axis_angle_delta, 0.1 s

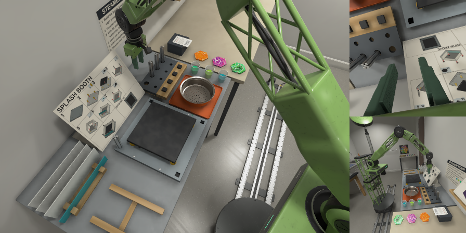R 988 -33 246, -1 1 -100, -32 95 1, 38. Base. Camera 365 386 938, 36 -40 -84, -72 -69 2

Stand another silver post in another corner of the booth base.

position: 3.0 -5.4 0.0; rotation: -0.63 -0.78 -0.03 0.3
base: 0.0 0.0 0.0
